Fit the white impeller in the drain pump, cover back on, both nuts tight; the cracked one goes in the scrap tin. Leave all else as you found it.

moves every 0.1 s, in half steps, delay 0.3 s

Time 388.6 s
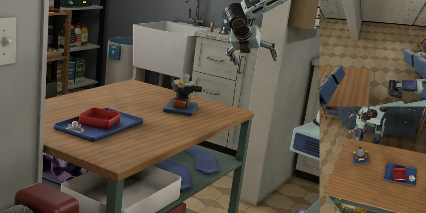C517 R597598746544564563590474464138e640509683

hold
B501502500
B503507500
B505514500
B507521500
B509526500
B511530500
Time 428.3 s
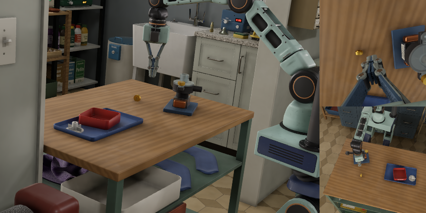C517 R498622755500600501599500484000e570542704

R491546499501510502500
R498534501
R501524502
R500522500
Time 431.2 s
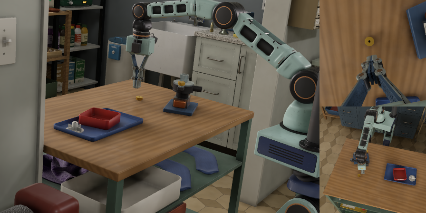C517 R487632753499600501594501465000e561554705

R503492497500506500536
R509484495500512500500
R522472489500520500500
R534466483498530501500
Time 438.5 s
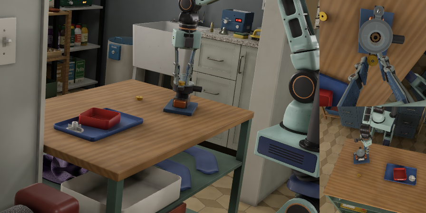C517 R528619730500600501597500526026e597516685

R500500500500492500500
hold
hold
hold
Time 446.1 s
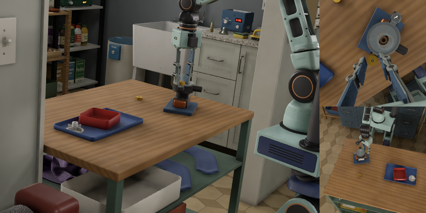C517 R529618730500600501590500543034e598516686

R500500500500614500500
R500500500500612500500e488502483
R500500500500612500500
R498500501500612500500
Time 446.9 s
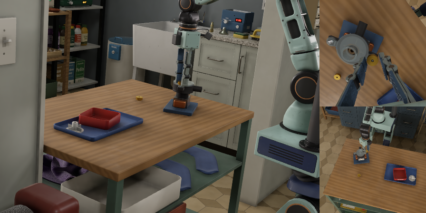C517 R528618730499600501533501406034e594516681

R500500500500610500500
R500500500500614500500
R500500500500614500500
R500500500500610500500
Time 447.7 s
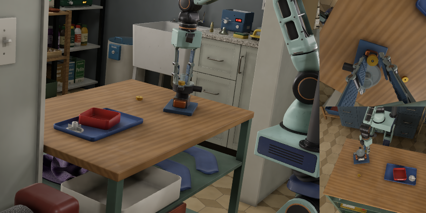C517 R528618730500600501403500476034e590516676

R500500500500612500500
R500498500500612500500
R498500501500612500500
R500502500500614500500
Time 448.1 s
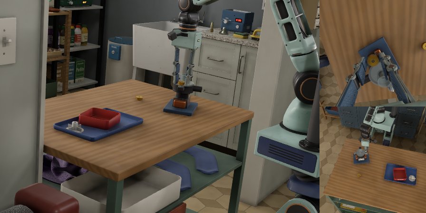C517 R529619730500600501418499557034e588517672

R500500500502606499500
R500500500502572499500
R500500500500532500480
R502500499500510500500
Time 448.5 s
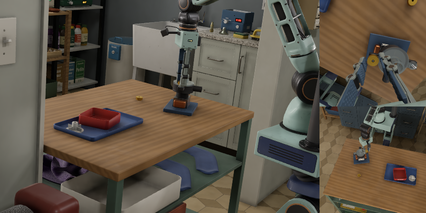C517 R528618730500600501476499597034e585518669

R500500500500494500500
R499500498500462500500
R499500498500428500500
R499500498500404500500
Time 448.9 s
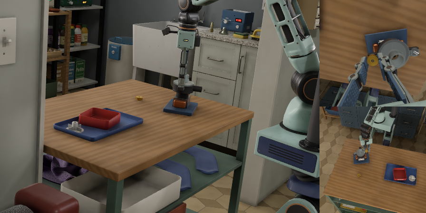C517 R528618730500600501510499599027e583518667

R499500498500392500500
R499500498500388500500
R499500498500388500500e510496511
R499500498500386500500
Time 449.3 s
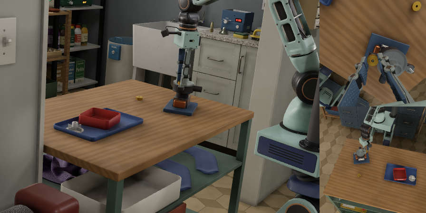C517 R528618730500600501456499590026e586518670

R499500498500388500500
R499500498499388498500
R499500498499386498500
R499500498499388498500
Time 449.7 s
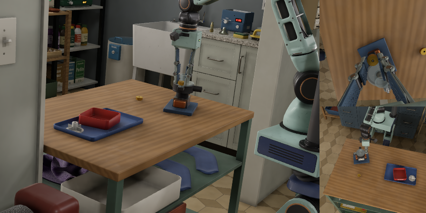C517 R528618730499600502404499527026e588516673

R499500498499388498500
R499500498499388498500
R501500497500388500500
R501500497500386500500
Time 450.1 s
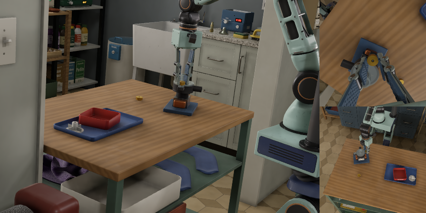C517 R528618730499600501416500446026e591516676

R501500497500388500500
R501500497499386498500
R501500497501388497500
R501500497502388499500
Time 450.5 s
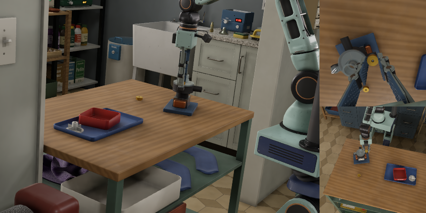C517 R528618730499600501484501401026e593515679

R502500499500386500500
R502500499500388500500e504500505
R502500499500390500500
R502498499500390500500
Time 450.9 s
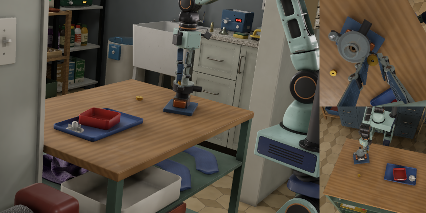C517 R528618730500600501563501422026e595515682

R502498499500388500500
R502498499500388500500
R500498500499394498500
R500498500499420498500
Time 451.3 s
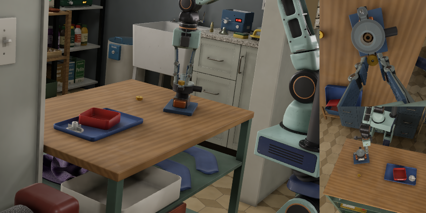C517 R528618730499600501600501494026e596515683

R502498499500452500510
R502500499500476500508
hold
R498500501
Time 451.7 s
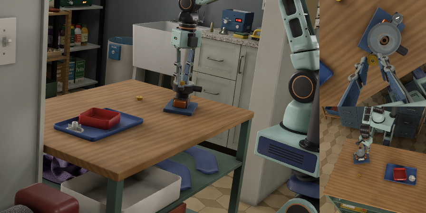C517 R528618730500600501582500557026e598516686

hold
hold
hold
hold
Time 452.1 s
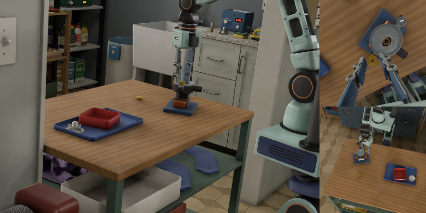C517 R528618730500600501578500563034e598516686

hold
R500500500500546500500
R500500500500592500500
R500500500500612500500
R500500500500612500500
R500500500500614500500
R500500500500614500500
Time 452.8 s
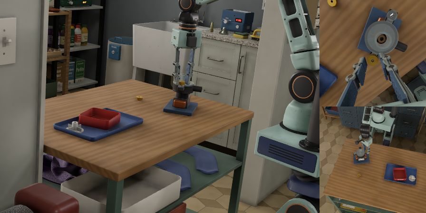C517 R528618730500600501594500534034e597516685

R500500500502610499500
R500500500502612499500
R500500500500612500500
R500500500500612500500
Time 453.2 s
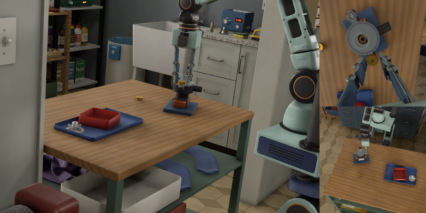C517 R528618730500600500588501452034e596516683

R500500500500612500500
R500500500500612500500e488500483
R500500500500612500500
R499500498500614500500
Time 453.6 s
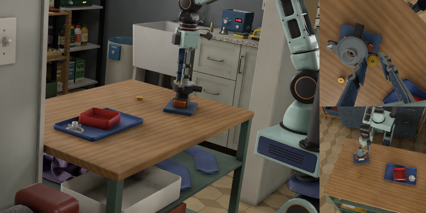C517 R529618730500600501524501403034e594516681

R500500500500612500500
R500500500500610500500
R500500500500610500500
R500500500500612500500
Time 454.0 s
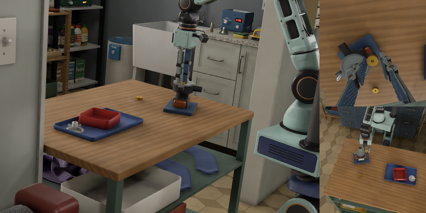C517 R528618730500600501443501418034e592516677

R500500500500612500500
R500500500500612500500
R500500500502612499500
R500500500502612499500e485506480
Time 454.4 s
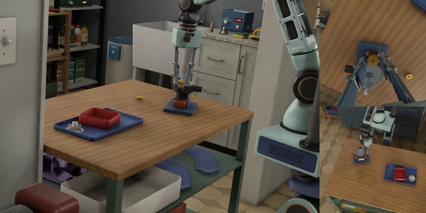C517 R528618730500600501403500477034e590516675

R500500500500612500500
R500500500501612502500
R500500500501612502500
R500500500500604500500
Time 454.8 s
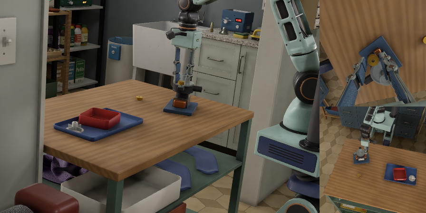C517 R529618730500600501424500565034e587517672

R500500500500570500500
R500502500500532500480
R500500500500510500500
R500500500500494500500
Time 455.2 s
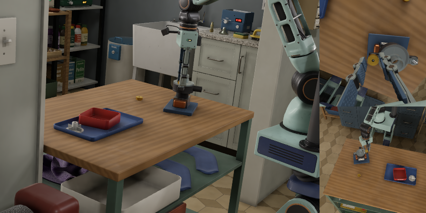C517 R529618730500600501496499600034e584518668

R499500498500462500500
R499500498500428500500
R499500498500402500500
R499500498500392500500
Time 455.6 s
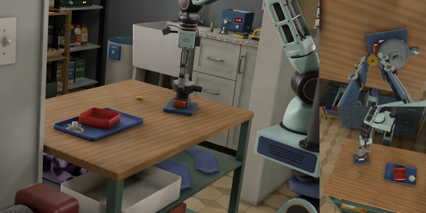C517 R529618730500600501509499600026e584518667

R499500498500386500500
R499500498500386500500
R499500498500386500500
R499500498500386500500
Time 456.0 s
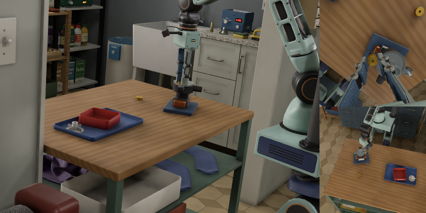C517 R529618730499600501447499585026e587517671

R499500498500388500500
R499500498499388498500
R499500498499388498500e504498507
R499500498500386500500
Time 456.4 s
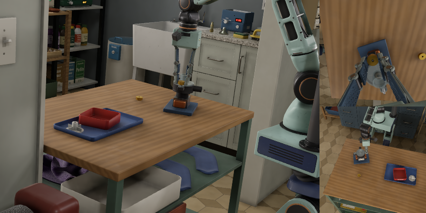C517 R528618730499600501401499516026e589516674

R501500497500388500500
R501500497500388500500
R501500497499386498500
R501500497499388498500
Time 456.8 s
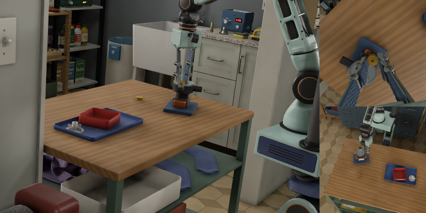C517 R528618730499600501422500437026e591516677

R502500499500388500500
R502500499500388500500
R502500499500388500500
R502500499500390500500
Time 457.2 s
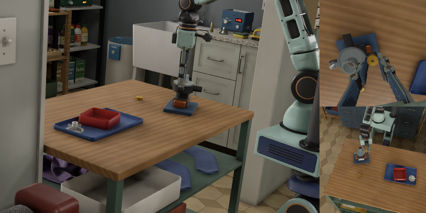C517 R528618730500600501495501400026e593516679

R502500499500388500500
R502500499500388500500
R500500500500386500500
R500498500500388500500
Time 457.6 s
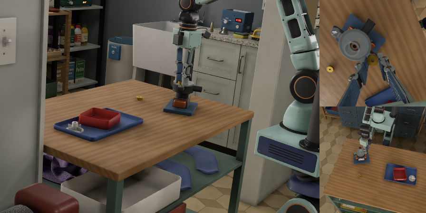C517 R528618730499600501570501429026e595515682

R500498500500386500500e506500504
R500498500500392500500
R500498500500420500500
R500498500500454500510
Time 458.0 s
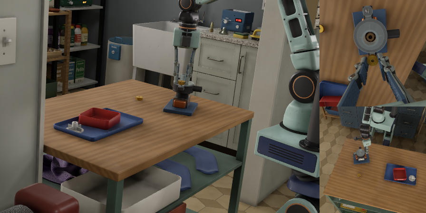C517 R528618730500600500600500504026e597516685

R500500500500478500508
R500500500500492500500
hold
hold
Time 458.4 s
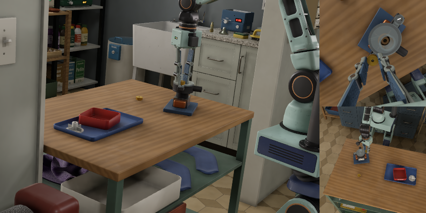C517 R528618730500600501580500560028e598516686

hold
hold
R500500500500546500500
R500500500500594500500
R500500500500612500500
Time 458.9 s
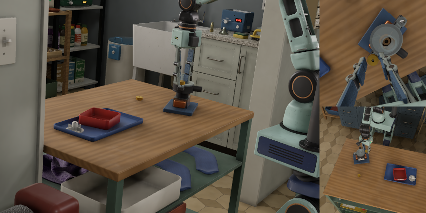C517 R528618730500600501578500563034e598516686

R500500500500612500500
R500500500500612500500
R500500500500610500500
R500500500502610499500
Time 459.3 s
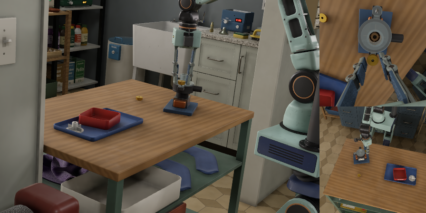C517 R528618730500600501600500502034e597516685

R500500500500612500500
R500500500500612500500
R501500502500612500500
R500500500500612500500
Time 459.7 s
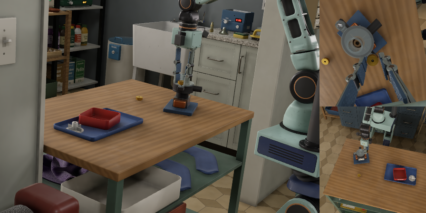C517 R528618730500600501569501428034e595515682

R500500500500612500500
R500500500500612500500
R500500500500612500500e486502483
R500500500500612500500
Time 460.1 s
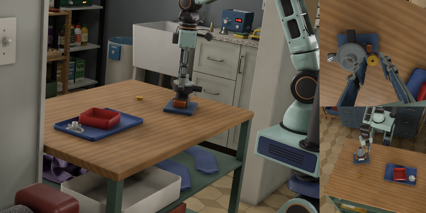C517 R528618730499600501503501400034e594515680

R499500498500612500500
R500500500500610500500
R500500500500612500500
R500500500500612500500
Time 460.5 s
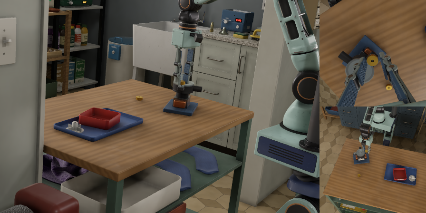C517 R528618730500600501421500439034e591516677

R500500500500614500500
R500502500500612500500
R500500500500612500500
R502500499500610500500
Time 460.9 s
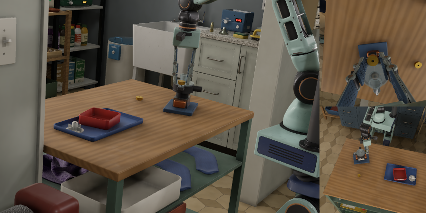C517 R528618730500600501402500518034e589516674

R500500500500610500500e484506478
R500502500500612500500
R497500499502608499500
R500500500502572499500
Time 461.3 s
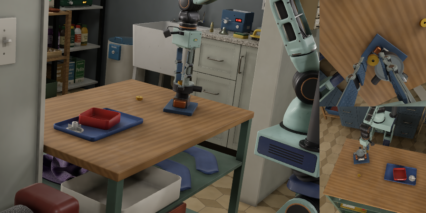C517 R529618730500600500447499585034e587517671

R500500500500534500480
hold
R501500502500494500500
R501500497500462500500
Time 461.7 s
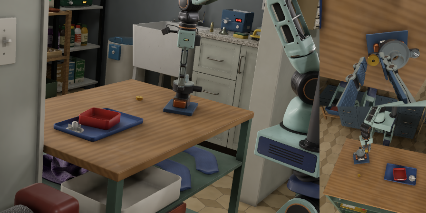C517 R528618730500600501508499600034e584518667

R501500497500428500500
R499500498500406500500
R499500498500396500500
R500500500500396500500
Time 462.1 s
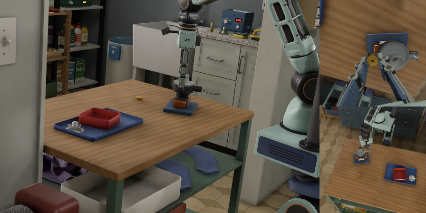C517 R528618730500600501492499600026e584518668

R500500500500394500500
R500500500500396500500
R499500498500396500500
R499500498499396498500
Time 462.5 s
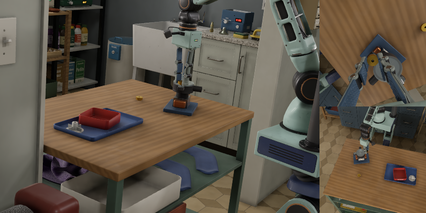C517 R528618730500600501426499567026e587517671

R500500500499396498500
R500500500500394500500
R500500500500396500500
R500500500499396498500
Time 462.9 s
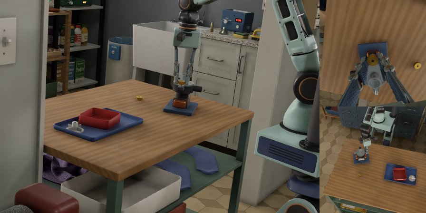C517 R528618730500600501400500496026e590516674

R500500500499396498500
R500500500500396500500
R499500498500396500500
R499500498500396500500
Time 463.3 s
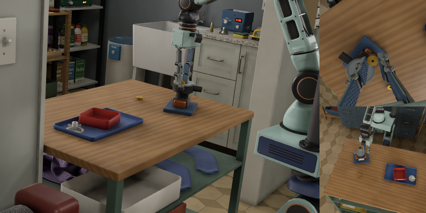C517 R528618730500600501432500426026e592516677

R500500500500396500500e504498505
R500500500500394500500
R500500500500394500500
R500498500500396500500
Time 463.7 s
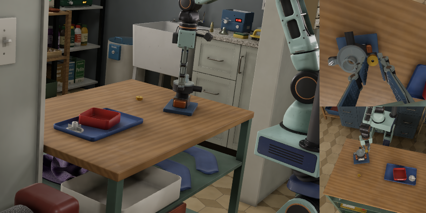C517 R528618730499600501503501400026e594516680

R499498498500396500500
R499498498500396500500
R499498498500394500500
R500498500500394500500
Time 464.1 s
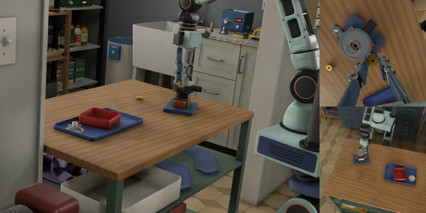C517 R528618730500600501573501431026e595515682

R502498499500396500500
R502500499500396500500
R500500500500404500500
R500494500500440500500
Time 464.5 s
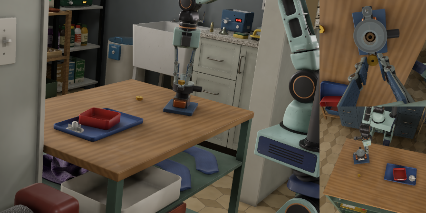C517 R528618730500600501600500503026e597515684

R500490500500478500500
R500492500500496500500
hold
hold
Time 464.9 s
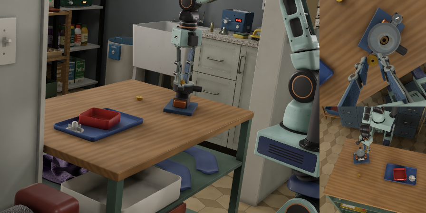C517 R528617730499600501583500555026e598515686

R500488500
R499478498
R489474487
R475482475
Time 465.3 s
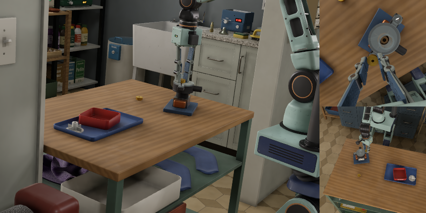C517 R528616730500600501583500556026e599515686

R457508457
R446540444
R445568442
R455584452e453524503
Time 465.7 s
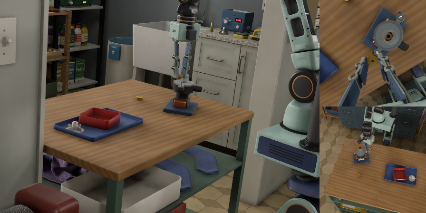C517 R525612726499600501583500556026e599515685

R469594470e454526507
R482598483
R494586494
R499564498
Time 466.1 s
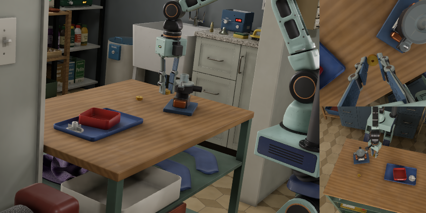C517 R514627715500600501583499556026e589519685

R500540500
R500526500
R500512500
hold
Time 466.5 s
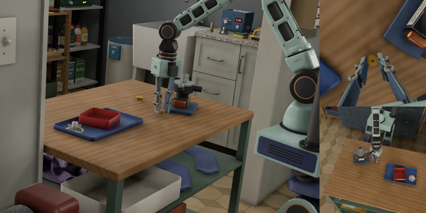C517 R512644713500600501583500556026e582524689

hold
R500502500500500500510
hold
hold
hold
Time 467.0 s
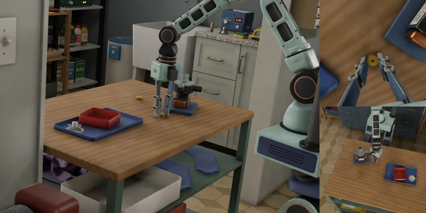C517 R512646713499600501583500556026e580525689

R500492500
R500480500
R501456502506500504512
R501428502515502508500
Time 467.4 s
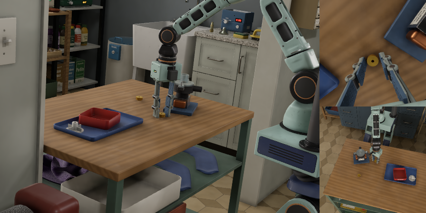C517 R512646713499600501583500556036e580525689

R504406505521504512500
R509400514524504515500
R520404529526504515500
R531410544526504515500
